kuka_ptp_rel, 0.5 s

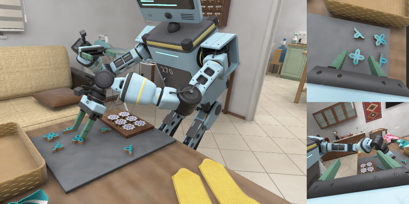R joints 77 29 -22 103 -63 71 -41, 506 -79 283, -8 99 -7, 100 7 -6, 110. L joints 96 18 -56 74 -143 81 42, 716 132 56, 52 -1 -85, -3 -100 0, 65. Torso joints 328. Base. Camera 976 820 442, -62 -70 -35, -76 65 6

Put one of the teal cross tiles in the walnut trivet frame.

L: PTP_REL {A1 -0.05, A2 -0.38, A3 -0.20, A4 -1.30, A5 -0.16, A6 -0.83, A7 -0.48}
